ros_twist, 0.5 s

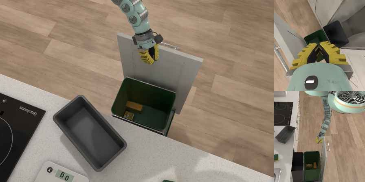R 93 259 899, -5 59 -80, 88 40 25, 0. Camera 325 708 1775, -13 -36 -92, -92 40 -3

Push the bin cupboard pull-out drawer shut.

twist: {linear: {x: -0.189, y: -0.101, z: 0.032}, angular: {x: -0.48, y: -0.32, z: 0.09}}
gripper: {position: 0.000}
